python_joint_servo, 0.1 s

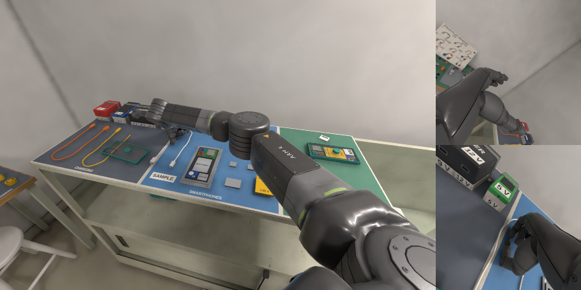R joints 84 16 -89 48 48 -78 81, 687 -217 -3, 1 -2 -100, 73 -69 2, 10, tips 17 30 106, 18 65 108, 6 44 75, -10 40 66, -21 39 59. L joints 32 43 36 130 52 -83 94, 412 407 376, 80 -59 -1, -59 -80 -4, 96, tips 15 12 123, 21 -106 124, 4 -106 125, -13 -107 122, -28 -104 102. Torso joints 377. Base. Head -32 39. Camera 66 -43 469, 66 -41 -63, -52 -85 0
right.servo_j([1.470, 0.283, -1.548, 0.832, 0.844, -1.353, 1.406])
right.gripper.move(0.010)
right.move_thumb(0.017, 0.030, 0.106)
right.move_index(0.018, 0.065, 0.108)
right.move_middle(0.006, 0.044, 0.075)
right.move_ring(-0.010, 0.040, 0.066)
right.move_little(-0.021, 0.039, 0.059)
left.servo_j([0.566, 0.753, 0.631, 2.272, 0.913, -1.443, 1.646])
left.gripper.move(0.096)
left.move_thumb(0.015, 0.012, 0.123)
left.move_index(0.021, -0.106, 0.124)
left.move_middle(0.004, -0.106, 0.125)
left.move_ring(-0.013, -0.107, 0.122)
left.move_little(-0.028, -0.104, 0.102)
torso.move(0.377)
base.move(0.000, 0.000, 0.000)
head.move(-0.551, 0.675)

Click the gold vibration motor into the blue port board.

right.servo_j([1.470, 0.280, -1.548, 0.827, 0.844, -1.351, 1.404])
right.gripper.move(0.002)
right.move_thumb(0.017, 0.034, 0.106)
right.move_index(0.018, 0.060, 0.108)
right.move_middle(0.006, 0.044, 0.074)
right.move_ring(-0.010, 0.039, 0.065)
head.move(-0.550, 0.675)
